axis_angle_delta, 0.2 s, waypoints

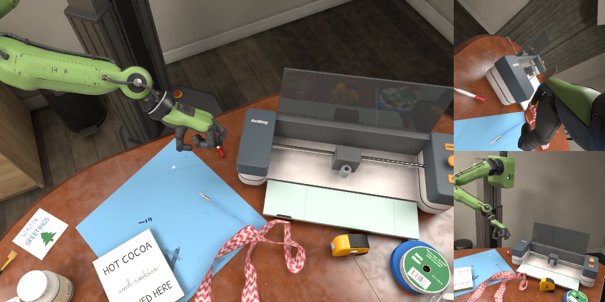R 375 -391 917, 25 -32 -91, 91 41 10, 28, tips 17 16 108, 16 75 108, 6 44 74, -10 40 66. Camera 597 -742 1634, -21 45 -87, 93 36 -3

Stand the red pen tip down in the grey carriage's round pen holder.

position: -0.4 0.4 -3.7; rotation: -0.75 -0.30 0.59 12.7; gripper: 1.5; thumb: 0.1 1.0 -0.1; index: 0.1 -0.6 0.0; middle: 0.0 0.0 0.1; ring: 0.0 0.0 0.0
